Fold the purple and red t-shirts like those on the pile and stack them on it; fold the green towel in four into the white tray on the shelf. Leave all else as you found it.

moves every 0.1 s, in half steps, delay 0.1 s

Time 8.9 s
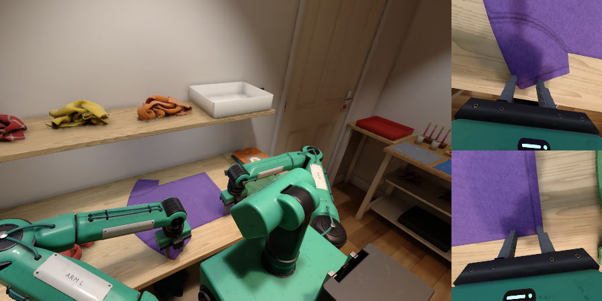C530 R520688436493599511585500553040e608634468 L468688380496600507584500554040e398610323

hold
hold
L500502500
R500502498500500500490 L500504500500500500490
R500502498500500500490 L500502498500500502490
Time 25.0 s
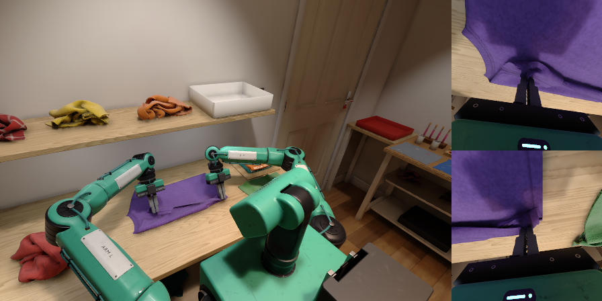C530 R511683451526587459584500554003e590637470 L439683422526588460584500553003e407624354

R497494503e494490499 L498486501501500502500
R494490509e490482498 L495476503503500503500
R491488510e486478497 L495470505505500503500
R491490510e486480497 L494472507505500503500
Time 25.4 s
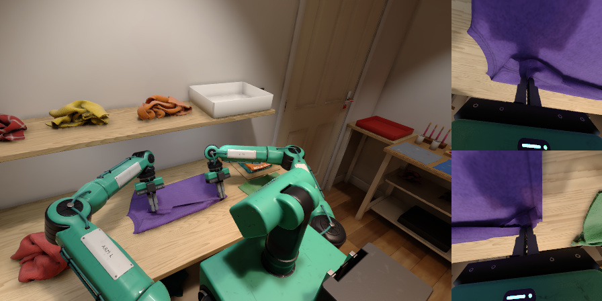C530 R510682452526587459584500554003e589635469 L439680423525589461584500553003e408622354

R491490510 L496472507505500503500
R491488510 L497474505505500503500
L498482501
hold
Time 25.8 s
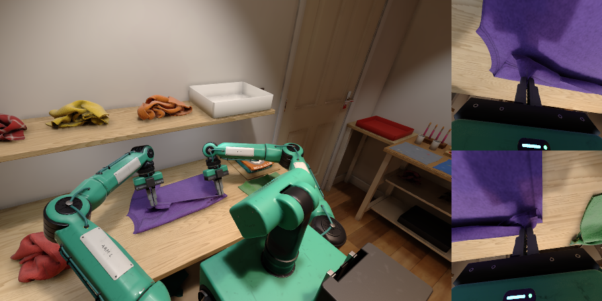C530 R508680455526587459584500554003e587632469 L438674425523591464585500553003e408619353

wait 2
L500498498
R500498500500500500540 L500498500500500500540
R500496500500500500540 L500496502500500500540
R498494501502500500539 L497496503502500500537
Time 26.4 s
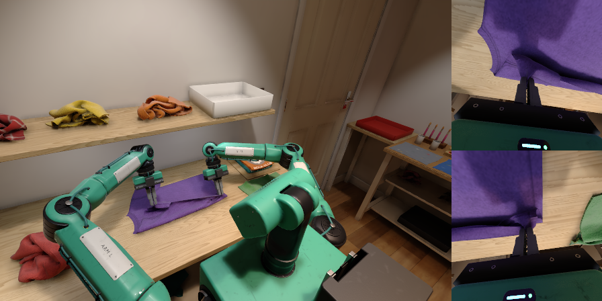C530 R508680455526587459584500554006e586632469 L437674425523591464584500553008e408619353

R497490503505500503500 L497494503503500503500
R495484505511500507500 L495494505505500503500
R494474509516500510500 L497492505509500504500
R494474507516500510500 L497492503509500504500
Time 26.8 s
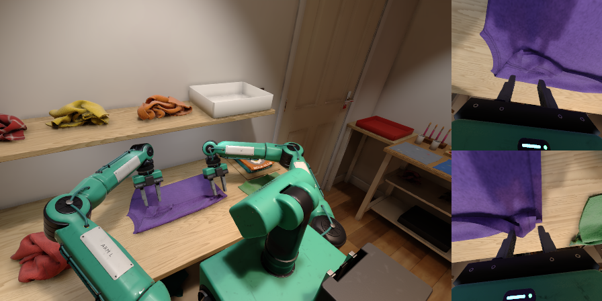C530 R507679456524589462584500554045e587630469 L436673426521592466584500553045e408619353

L500494502505500503500
hold
hold
hold
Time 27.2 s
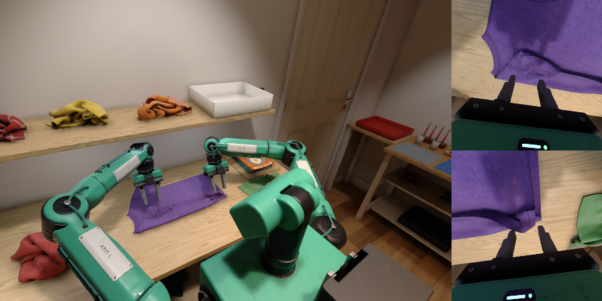C530 R506676457520593468584500554045e588628468 L436672427519593470584500554045e408618352

L501498496
hold
hold
hold
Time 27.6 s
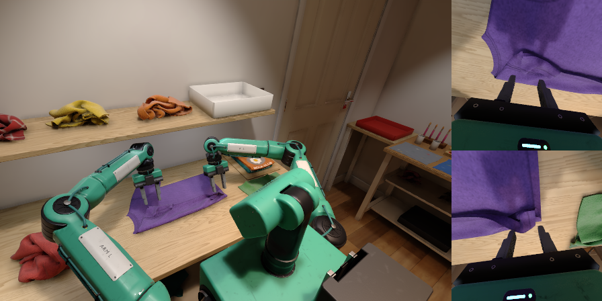C530 R506676457520593468584500554045e588628468 L436672427519593470584500554045e408618352

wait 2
R500498498500500500497 L503498497502500500497
R503500495502500500500 L508504492e500494498
R505504489503500503494 L516512486503500503494e497496495
R505510487505500503500 L523520481503500503500
R506516485507500504494 L524526479505500503494
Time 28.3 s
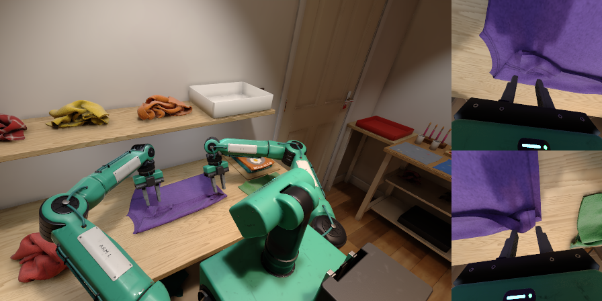C530 R507676456520593469584500554036e589628468 L438674426519594471584500553036e408617351

R503522488509500506500 L519532484507500504500
R501526494509500506500 L513538489507500504500
R500532500507500504500 L507542498507500504500
R497534505507500504500 L499540506507500504500
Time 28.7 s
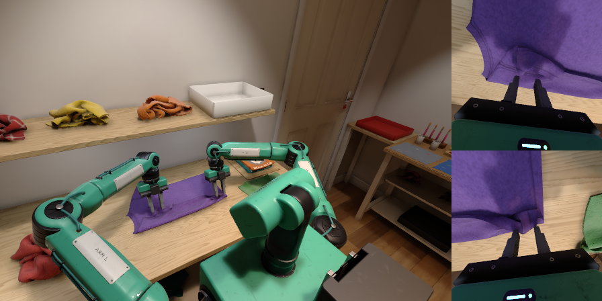C530 R507681454516595475584500554030e592629469 L442681423516595475585500553030e405619348

R491522512 L487526517e505510514
R487508519 L480510528
R486502521 L477500533
R486502521e482498499 L477500535
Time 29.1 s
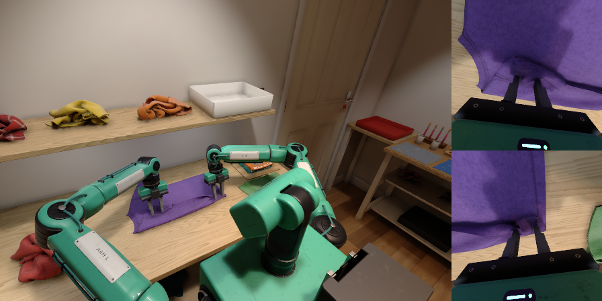C530 R506686457514596478584500554030e591631469 L439686426514596478585500553030e406621350

R485500519502500500500 L477500535502500500500
R484500521 L477500535
R484500521503500503500 L474500537503500503500
R484500523505500503500 L474498537505500503500
